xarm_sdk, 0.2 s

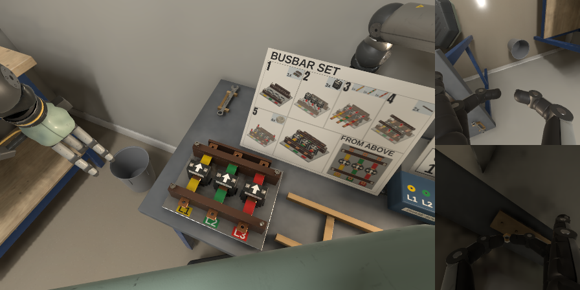R 566 -484 37, 2 0 -100, -9 100 0, 7, tips 0 -14 129, 23 87 141, 0 11 130, -23 88 140. L 477 278 175, 33 4 -94, 72 63 28, 19, tips 0 20 129, 23 -103 129, 0 -18 130, -23 -103 129. Base. Head -9 56. Camera 125 -12 592, 55 -9 -83, -16 -99 0
right.set_servo_cartesian([566.4, -484.2, 37.0, 180.0, 0.9, -174.8])
right.set_gripper_position(49)
right.move_thumb(0.0, -14.0, 128.6)
right.move_index(23.0, 87.2, 141.2)
right.move_middle(0.0, 10.9, 130.1)
right.move_ring(-23.0, 87.6, 140.5)
left.set_servo_cartesian([476.9, 277.9, 174.5, 163.5, 10.3, 128.2])
left.set_gripper_position(131)
left.move_thumb(0.0, 19.6, 128.6)
left.move_index(23.0, -102.6, 129.0)
left.move_middle(0.0, -17.5, 130.4)
left.move_ring(-23.0, -102.6, 128.9)
base.move(0.0, 0.0, 0.0)
head.move(-8.9, 55.9)

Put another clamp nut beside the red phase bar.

right.set_servo_cartesian([566.6, -483.0, 39.6, 180.0, 0.9, -175.7])
right.set_gripper_position(0)
right.move_thumb(0.0, -12.4, 128.3)
right.move_index(23.0, 94.2, 136.2)
right.move_middle(0.0, 8.7, 129.5)
right.move_ring(-23.0, 87.3, 140.6)
left.set_servo_cartesian([477.0, 277.8, 174.6, 163.5, 10.3, 128.2])
left.set_gripper_position(132)
left.move_thumb(0.0, 19.4, 128.6)
left.move_index(23.0, -102.4, 129.3)
left.move_middle(0.0, -17.2, 130.4)
left.move_ring(-23.0, -102.4, 129.3)
base.move(0.0, 0.1, 0.0)
head.move(-8.8, 55.9)
